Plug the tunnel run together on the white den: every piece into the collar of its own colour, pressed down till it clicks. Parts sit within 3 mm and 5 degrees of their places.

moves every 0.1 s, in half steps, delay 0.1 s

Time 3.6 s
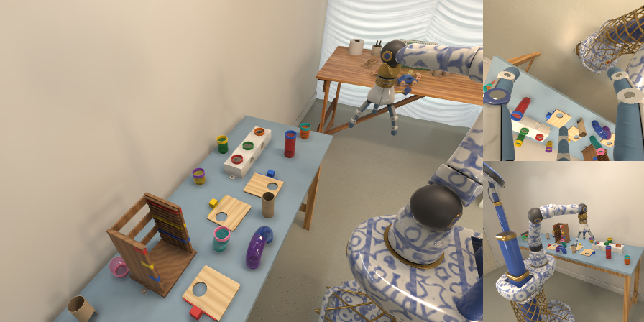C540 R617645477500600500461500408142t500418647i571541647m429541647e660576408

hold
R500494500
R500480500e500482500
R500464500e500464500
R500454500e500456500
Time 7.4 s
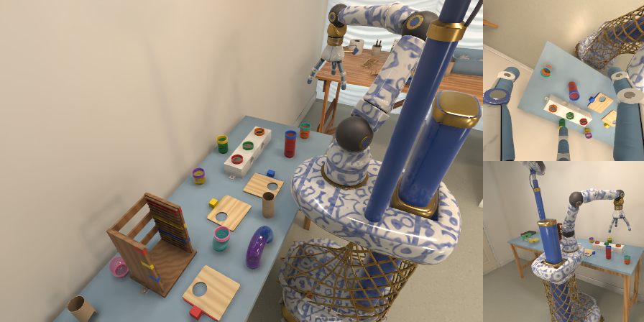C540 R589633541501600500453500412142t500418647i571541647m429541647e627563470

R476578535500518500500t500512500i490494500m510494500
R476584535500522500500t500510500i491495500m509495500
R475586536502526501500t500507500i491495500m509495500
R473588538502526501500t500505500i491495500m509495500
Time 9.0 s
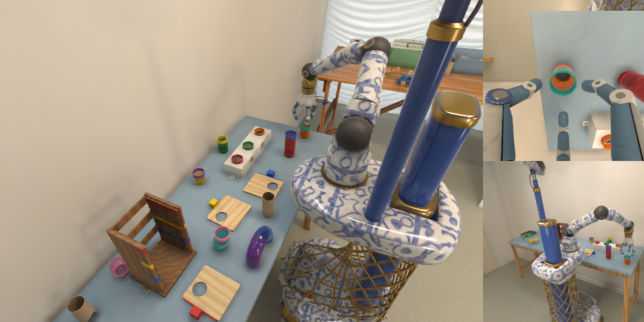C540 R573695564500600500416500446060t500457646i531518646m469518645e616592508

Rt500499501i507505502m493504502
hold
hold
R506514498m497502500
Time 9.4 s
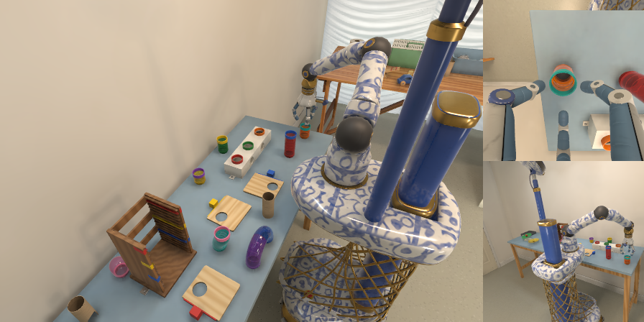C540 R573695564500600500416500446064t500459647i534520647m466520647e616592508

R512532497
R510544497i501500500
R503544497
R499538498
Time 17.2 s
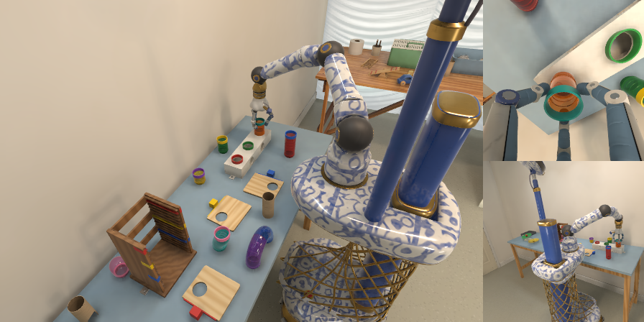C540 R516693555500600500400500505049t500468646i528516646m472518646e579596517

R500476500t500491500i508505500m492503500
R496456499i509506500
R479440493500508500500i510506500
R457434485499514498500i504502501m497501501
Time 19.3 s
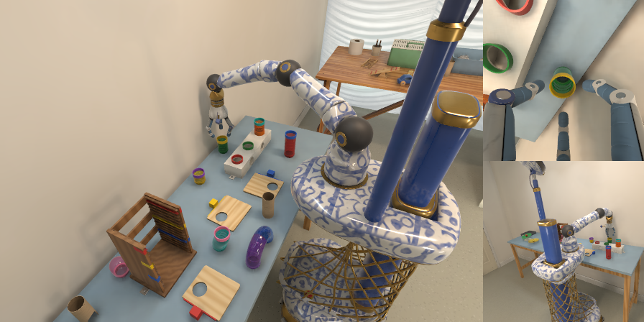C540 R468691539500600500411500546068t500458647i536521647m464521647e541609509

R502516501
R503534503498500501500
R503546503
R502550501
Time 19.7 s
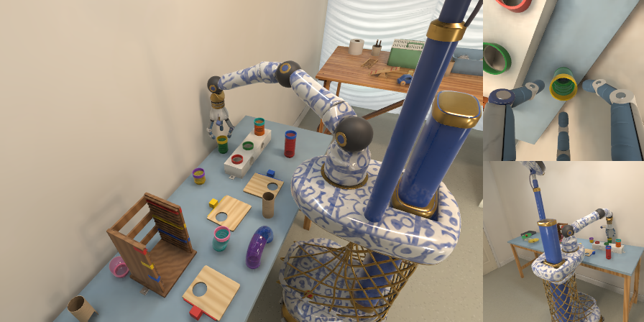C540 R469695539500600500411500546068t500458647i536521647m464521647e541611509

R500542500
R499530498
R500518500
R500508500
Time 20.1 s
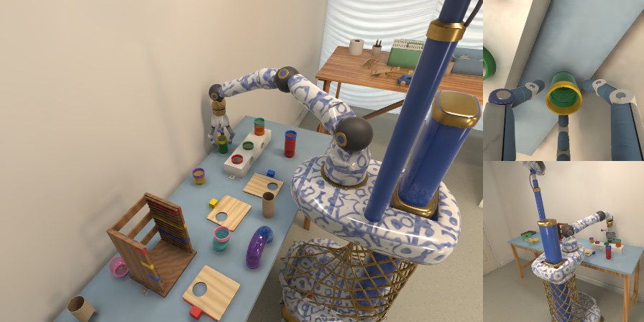C540 R469703539500600499411500546068t500458647i536521647m464521647e540616510

R500502500
hold
hold
R500500500t500506500i495497500m505497500
R499500498
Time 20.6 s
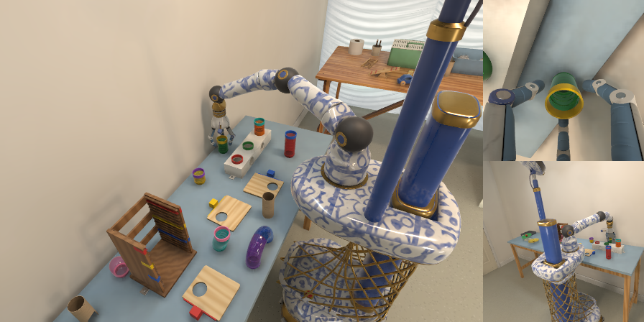C540 R469705539500600500411500546068t500458647i536521647m464521647e540616510

hold
Rt500506500i495497500m505497500
Rt500506500i495497500m505497500
Rt500506500i495497500m505497500
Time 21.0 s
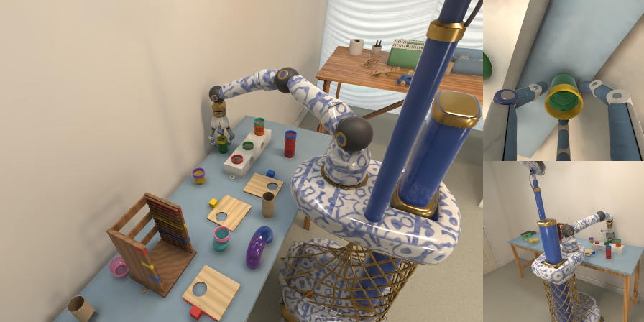C540 R469705539500600500411500546056t500464647i531518647m469518647e540616510

Rt500506500i495497500m505497500
Rt500503499i496498499m504498499
Rt500509496i488493495m512493495
R500494500t500515494i480489491m519489491
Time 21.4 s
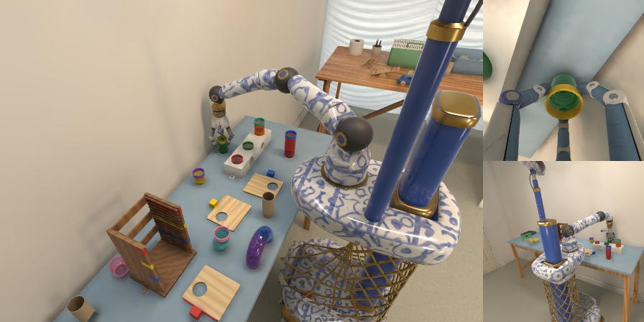C540 R469705539500600500411500546048t500469647i528516647m472516647e540616510

R500474500t500517493i478487490m521488490
R502450499
R515426496t500516494
R531408494
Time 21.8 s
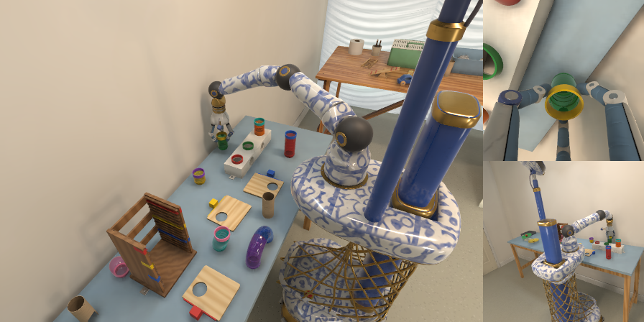C540 R469698539500600500411500546045t500471646i527515646m473515646e541613510

R549406489i479488490
R562414485499500498500
R578430483e575418492
R588448480
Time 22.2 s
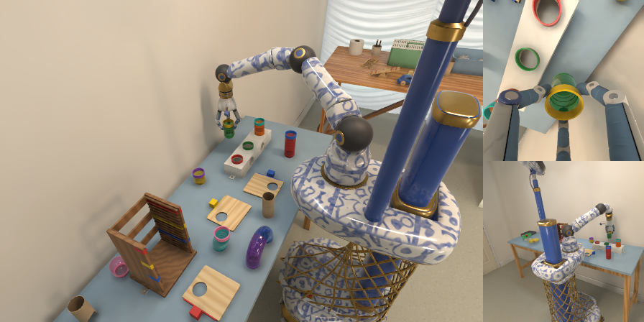C540 R481679536500600501411500546045t500470646i527515646m473515646e553597511

R590478480
R580504482
R553522488
R526528495
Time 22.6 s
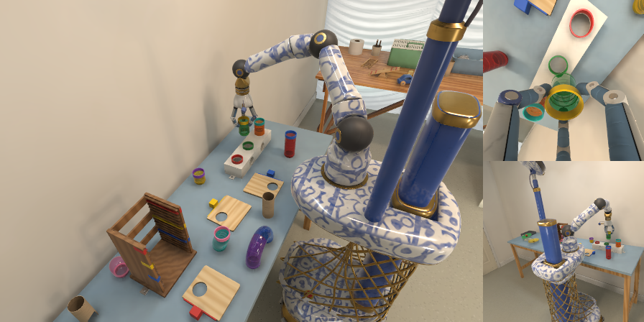C540 R498676532500600500411500546045t500470646i527515646m473515646e569584509

R508522500
R502512499
Ri479489490
R499502498
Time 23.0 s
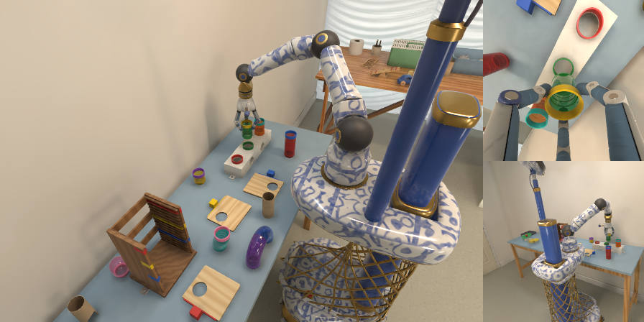C540 R500680532501600500411501546045t500470646i527515646m473515646e571585510

R500502500
hold
hold
hold
R501506489
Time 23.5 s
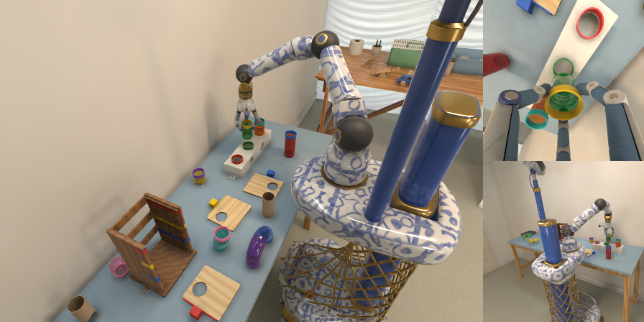C540 R500680532501600500411501546045t500470646i527515646m473515646e571585510

R502514479
R502518477
R503518481
R501518487
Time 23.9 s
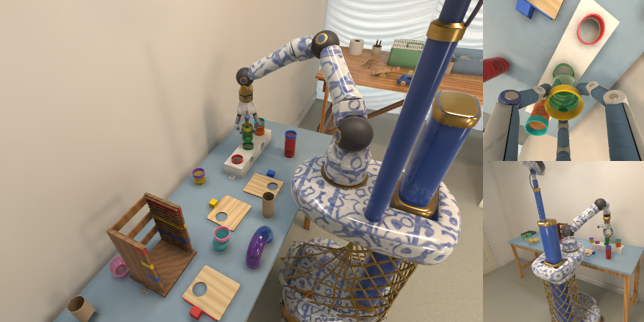C540 R501683528501600500411501546045t500470646i527515646m473515646e571585510

R500518494
R499518498
R500518500
R500518500
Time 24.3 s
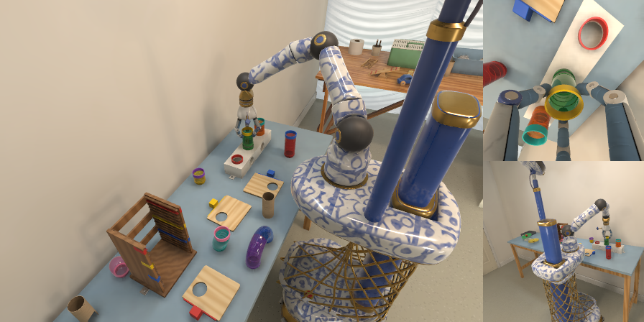C540 R501687527501600500411501546045t500470646i527515646m473515646e570586510

R500516500
R500510500
hold
hold
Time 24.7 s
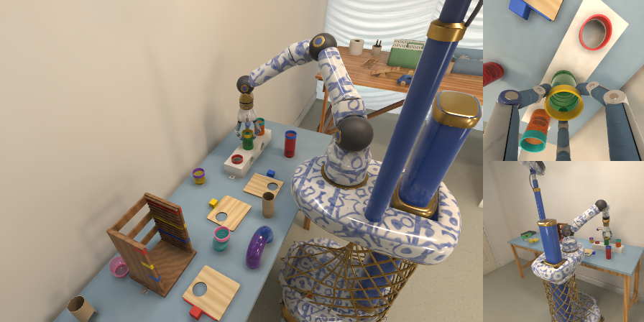C540 R501690527501600500411501546045t500470646i527515646m473515646e569587511

R500512500t500524490i469484484m531484484
R500520500t500530485i463480476m537480476
R500526500t500530485i462480476m538480476
R500532500t500530485i463479476m537479476
R501532502
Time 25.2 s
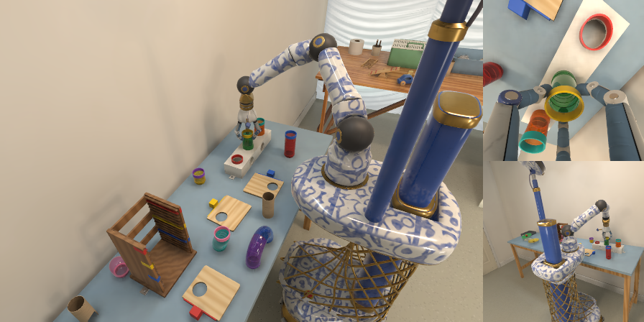C540 R501690527500600500411500546044t500471645i526515645m473515645e569588511

R499528502
R499516502
R501504502
R501498502
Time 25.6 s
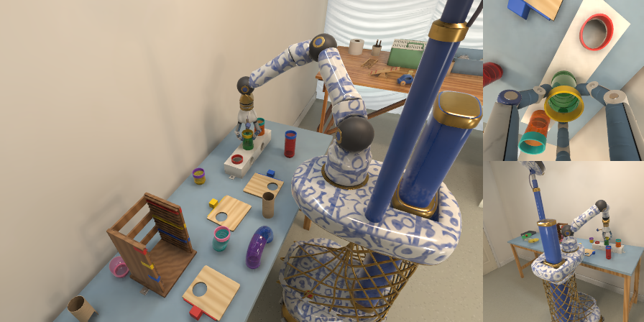C540 R501690527500600500411500546043t500471645i526515645m474514645e569588511

R500494500
R500494500
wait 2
R501498502t500516494i479488491m521489491
R501500502t500501500i499500500m501500500
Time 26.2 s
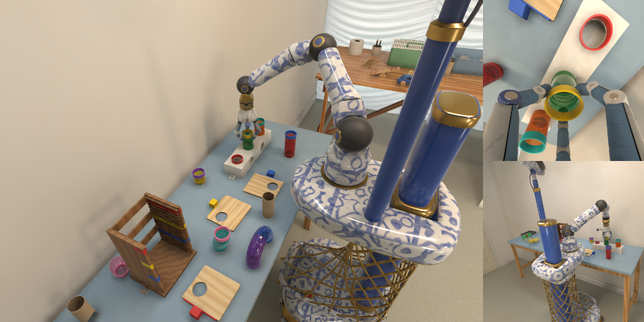C540 R501690527501600500411501546044t500471645i526515645m474514645e570588511

Rt500499500i501500500m499500500
Rt500499500i501501500m499501500
R500500500t500499500i501501500m499501500
R500496500t500498500i501501500m498501500
R500474500t500491500i507505500m492505500
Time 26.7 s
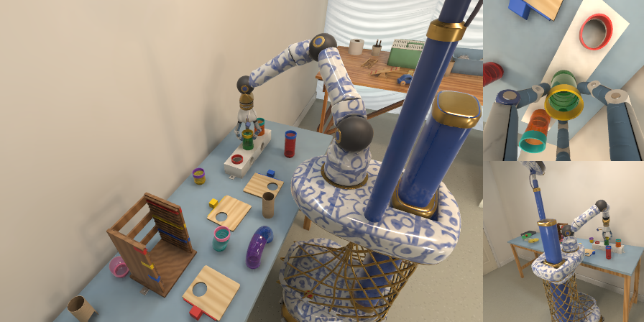C540 R501690527501600500411501546049t500468646i529516646m472516646e570588511

R495452497t500490500i508505500
R474442480500504500500i507505500
R450448462500510500500t500497500i503502500
R428472447500514500500i500500501m499501501
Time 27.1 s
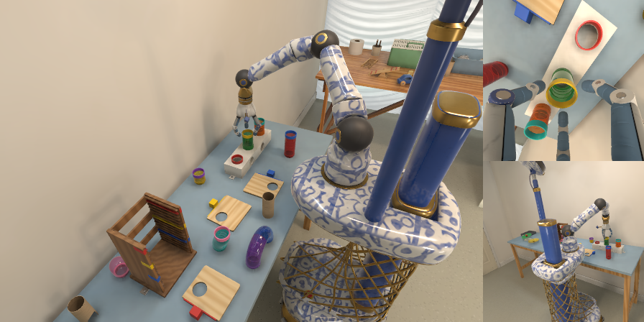C540 R500683526501600500412501547065t500460646i535520646m465519646e570584509

R417496438500516500500
R414512434500516500500
R416518436500516500500
R416522436501518502500e428536486
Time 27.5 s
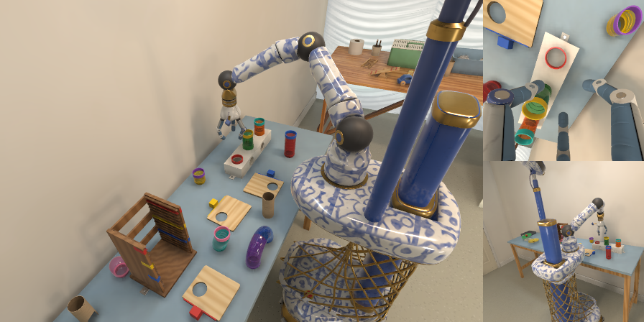C540 R482679513501600500418501557068t500458646i536521647m463521647e555585505

R414524436501518502500e429550490
R416524436501518502500e427554484
R417526438501516502500
R419530439501514502500
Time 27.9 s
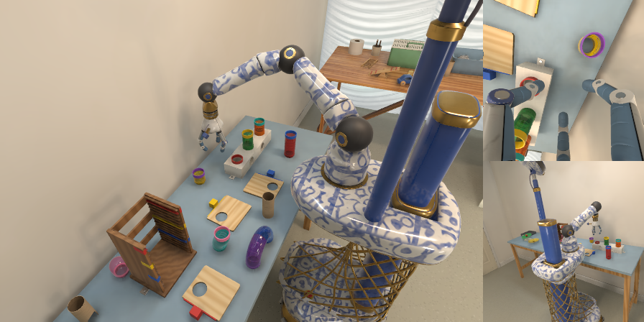C540 R463684499501600500426500568068t500458646i536521647m463521647e539595501

R427534443501512502500
R443536457501508502500
R462536473
R480530487
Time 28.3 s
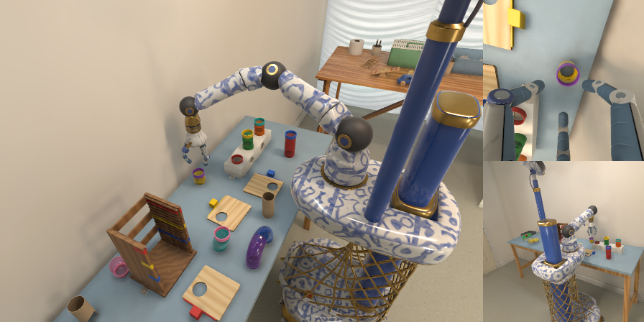C540 R447691487501600500433500574068t500458646i536521647m463521647e524604493

R495520495
R500510500
hold
hold
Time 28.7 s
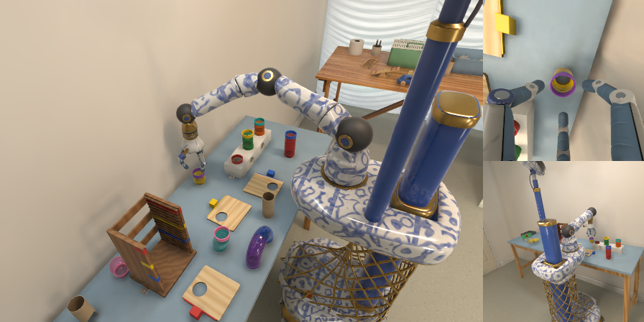C540 R445696485500600500433500574068t500458646i536521647m463521647e522608491

hold
R502518501498500501500
R503538503
R503550503
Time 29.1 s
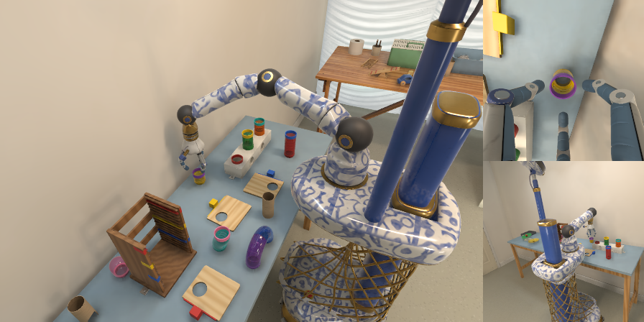C540 R445699485500600500433500574068t500458646i536521647m463521647e522609492

R502552499
R501542498
R500532500
R500518500
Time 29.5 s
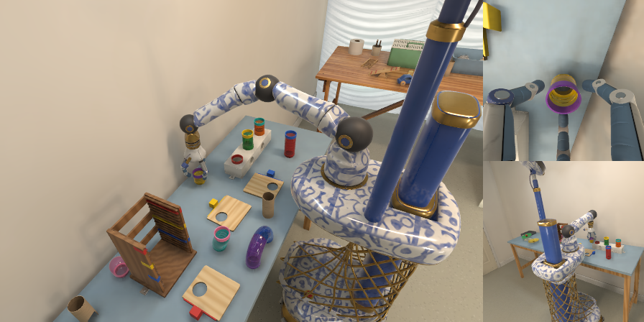C540 R445708486500600499433500574068t500458646i536521647m463521647e520615492

R500508500
R500502500
hold
hold
R499500498t500502501i497498500m503499500
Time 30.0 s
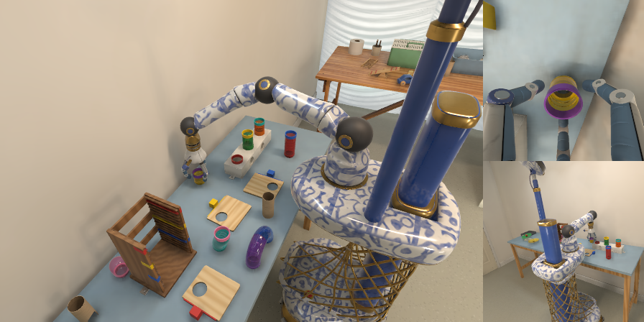C540 R445711486500600500433500574068t500458646i536521647m463521647e520616492

Rt500504501i495497500m505498500
Rt500505501
R502498499t500506500i495497500m505497500
Rt500506500i495497500m505497500
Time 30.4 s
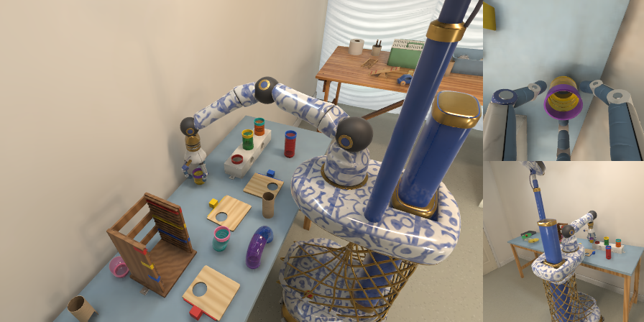C540 R445711485500600500433500574059t500462647i532518647m467519647e520616492

R500498500t500506500i495497500m505497500
R500500500499500498500t500506500i495497500m505497500
R500500500t500506500i495497500m505497500
Rt500504498i495497498m505497498
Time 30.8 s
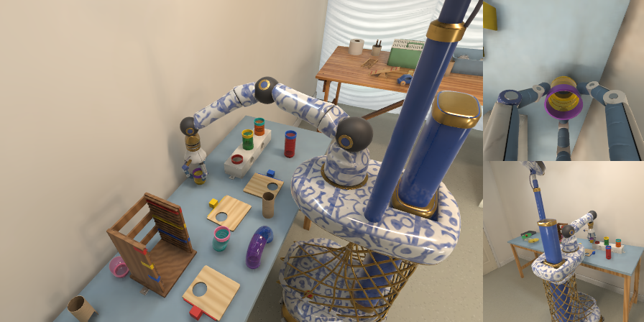C540 R445710485501600499433501574048t500468647i528516647m472517647e520616492

R500496500t500510496i487493495m513492495
R500476500t500516493i480488490m520488490
R505452503500502500500t500518493i479488490m521487490
R526438518500508500500
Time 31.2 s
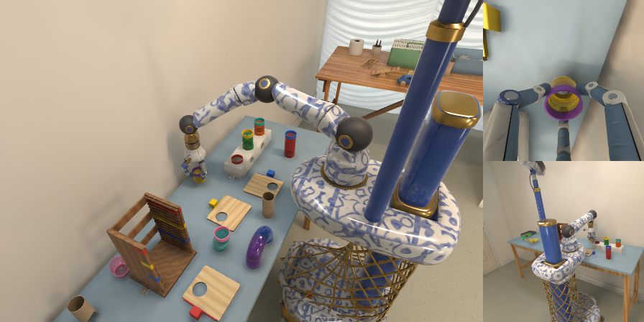C540 R445707485501600499433501574045t500470646i526515646m473516646e520615492

R545432535500514500500
R560432546500520500500
R567434550500522500500
R568436552499524498500e572452536
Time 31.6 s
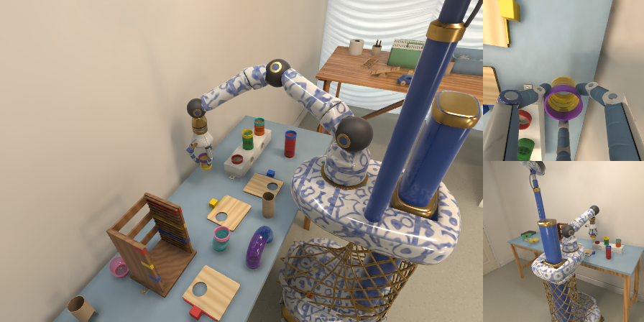C540 R456693493500600500442500582045t500470646i526515646m473516646e529603497

R568436552499526498500e572460534
R568438552499528498500e571456524
R568438552499528498500e570450512
R568438552499526498500
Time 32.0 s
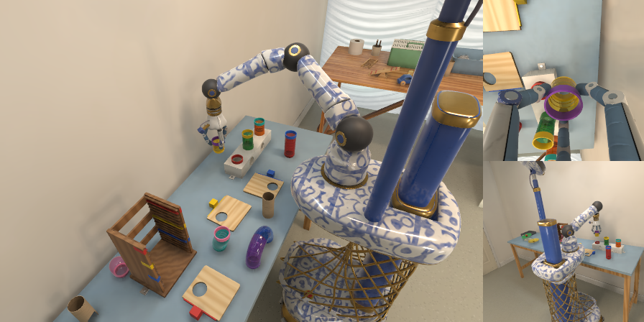C540 R470679504500600500459500591045t500470646i526515646m473516646e545592504

R568438552499526498500
R568438552499528498500
R568442552499526498500
R573456557500524500500
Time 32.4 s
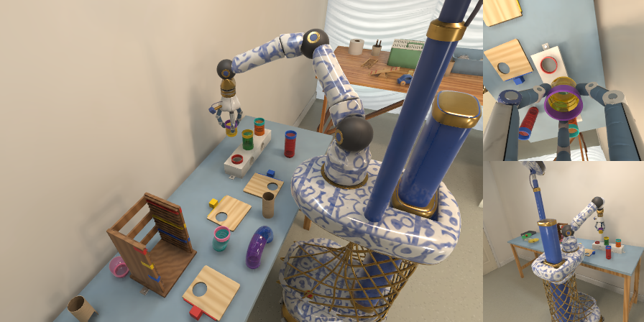C540 R483667514500600500476500597045t500470646i526515646m473516646e561582504

R578472558500522500500
R572496553499518498500
R560516544499514498500
R537528529499508498500
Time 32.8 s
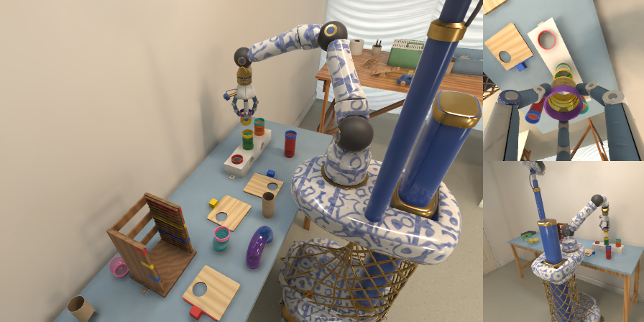C540 R501662527500600500493500600045t500470646i526515646m473516646e574576504

R519528516
R505520505
R500512500
hold
